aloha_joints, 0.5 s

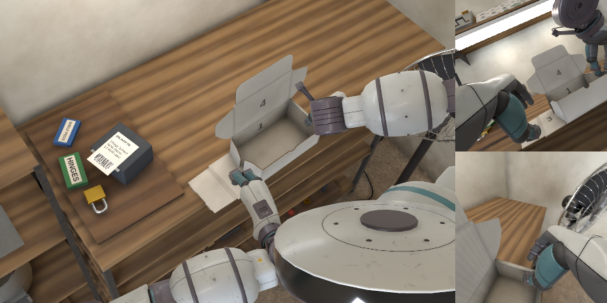R joints 74 87 -90 128 33 -87 157, 486 -540 942, 38 0 -92, -10 -99 -5, 26, tips 21 32 153, 30 80 155, 6 77 154. L joints 62 13 -103 124 -31 -98 93, 438 -221 955, 58 -25 -78, -78 13 -62, 52, tips 21 -22 153, 30 -94 155, 6 -94 155. Torso joints 539. Base. Camera 26 310 2158, 37 -40 -84, -68 -74 5
[1.090, 0.225, -1.799, 2.170, -0.546, -1.718, 1.625, 0.44, 0.021, -0.022, 0.153, 0.030, -0.094, 0.155, 0.006, -0.094, 0.155, 1.290, 1.513, -1.571, 2.233, 0.576, -1.519, 2.743, 0.22, 0.021, 0.032, 0.153, 0.030, 0.080, 0.155, 0.006, 0.077, 0.154, 0.539, 0.000, 0.000, 0.000]

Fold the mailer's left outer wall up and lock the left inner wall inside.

[0.968, 0.226, -1.885, 1.956, -0.881, -1.727, 1.586, 0.44, 0.021, -0.022, 0.153, 0.030, -0.094, 0.155, 0.006, -0.093, 0.155, 1.307, 1.579, -1.542, 2.289, 0.562, -1.429, 2.468, 0.17, 0.021, 0.037, 0.153, 0.030, 0.079, 0.155, 0.006, 0.077, 0.154, 0.540, 0.000, 0.000, 0.000]
